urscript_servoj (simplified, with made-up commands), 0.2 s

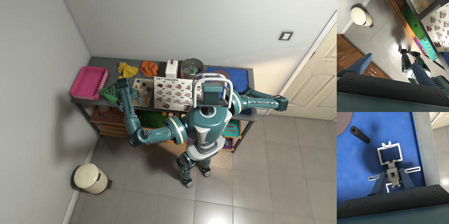R joints 88 126 -126 124 -129 45 51, 190 -532 56, 27 -19 -94, -59 -81 0, 39. L joints 15 135 9 99 139 -104 13, 294 393 518, 0 0 -100, 0 -100 0, 110. Torso joints 493. Base. Camera -458 485 1578, 48 -22 -85, -48 -88 -4
right: servoj([1.5379, 2.2054, -2.1904, 2.1669, -2.2534, 0.7923, 0.8816])
right: rq_move(165)
left: servoj([0.2622, 2.3616, 0.1528, 1.7297, 2.4308, -1.8177, 0.2293])
left: rq_move(0)
set_torso([0.493])
set_base([0.000, 0.000, 0.0000])

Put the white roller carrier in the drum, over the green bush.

right: servoj([1.5368, 2.2048, -2.1865, 2.1659, -2.2495, 0.7926, 0.8789])
